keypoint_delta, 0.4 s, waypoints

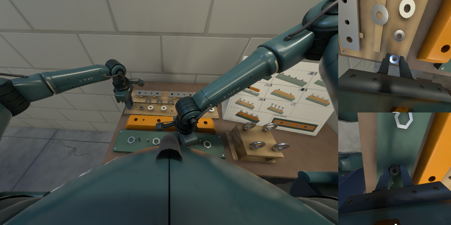R 54 450 197, 0 100 0, -32 0 95, 31. L -209 452 406, 0 100 0, -6 0 -100, 25. Base. Head 0 52. Camera 1333, 0 79 62, 100 0 0

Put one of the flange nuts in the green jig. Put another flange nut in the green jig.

R500495500503500492497500509 L508472467503500508496500491 B500500500 E501500
